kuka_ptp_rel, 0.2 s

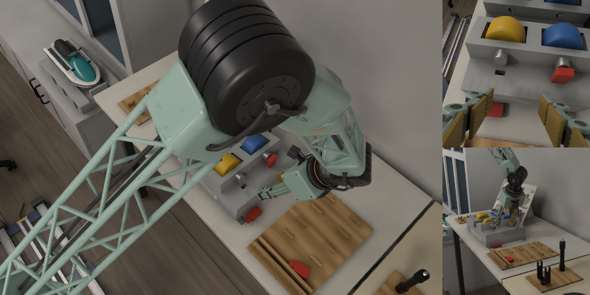R joints 17 40 109 36 49 -135, 712 -57 128, -5 47 -88, 100 1 -5, 76. Torso joints 161. Camera 230 -343 1092, 39 41 -82, 75 -66 2

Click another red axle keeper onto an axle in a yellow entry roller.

PTP_REL {A1 -2.08, A2 -1.99, A3 7.68, A4 -4.27, A5 -12.67, A6 2.82}
